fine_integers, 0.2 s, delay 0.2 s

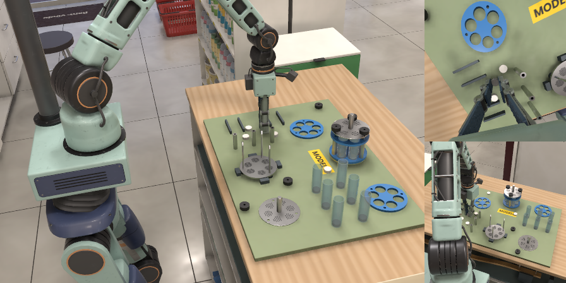R 502 162 36, 1 0 -100, -17 -99 0, 18. Base. Camera 148 -1032 832, 13 82 -56, 98 -20 -7
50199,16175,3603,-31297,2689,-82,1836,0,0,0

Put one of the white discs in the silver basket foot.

50165,16076,4205,-31296,2681,-85,1063,-11,7,0
